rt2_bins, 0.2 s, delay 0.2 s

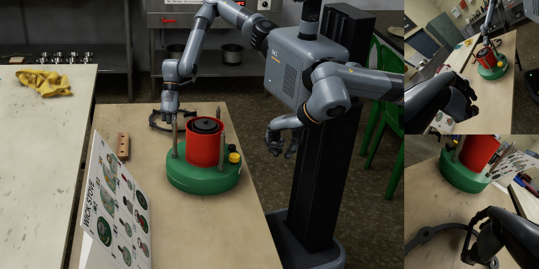R 449 -249 35, -7 -11 -99, 50 86 -13, 35, tips 15 12 124, 27 83 125, 6 45 63, -14 43 56. L 402 452 315, 1 0 -100, -51 86 -1, 10, tips 16 -34 124, 25 -60 125, 6 -59 125, -13 -40 66. Camera 1021 1336 976, -35 -79 -51, -92 38 4

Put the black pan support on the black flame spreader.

0 129 129 164 127 128 127 202 128 128 128 128 128 128 128 128 128 128 128 128 128 128 128 128 128 128 229 128 128 128 128 128 128 128 128 128 128 128 128
